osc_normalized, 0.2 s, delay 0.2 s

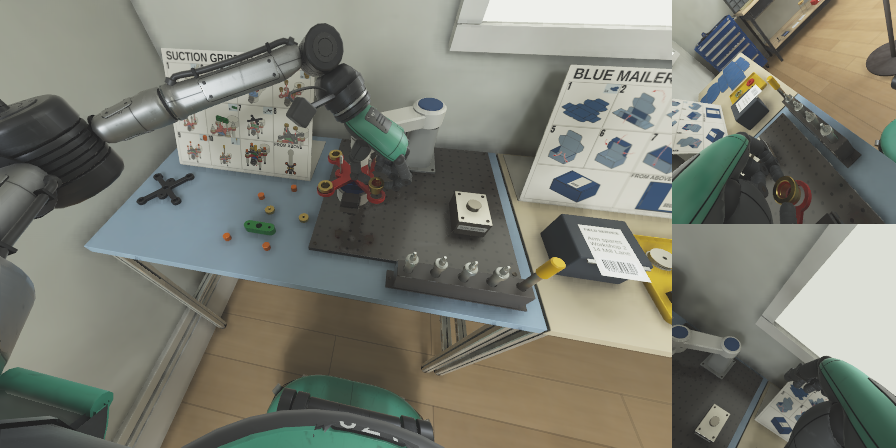R 478 -213 498, 0 -1 -100, 100 0 0, 96, tips 15 -12 123, 21 106 124, 4 106 125, -13 107 122, -28 104 102. L 471 13 162, 0 0 -100, 18 98 0, 12, tips 17 -27 107, 18 -64 108, 6 -45 63, -10 -43 57, -22 -42 51. Base. Head 11 45. Camera 139 16 481, 59 14 -80, 19 -98 -3

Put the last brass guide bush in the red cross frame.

[0.000, 0.000, 0.000, 0.000, 0.000, 0.000, -1.00, 0.000, 0.000, 0.000, 0.000, 0.000, 0.000, 0.000, 0.000, 0.000, 0.000, 0.000, 0.000, 0.000, 0.000, 0.000, 0.009, -0.006, -0.015, -0.013, -0.002, -0.001, 0.81, 0.000, 0.000, 0.000, 0.000, 0.000, 0.000, 0.000, 0.000, 0.007, 0.000, 0.007, 0.009, 0.000, 0.000, 0.006, 0.000, 0.000, 0.000, 0.000, 0.000]
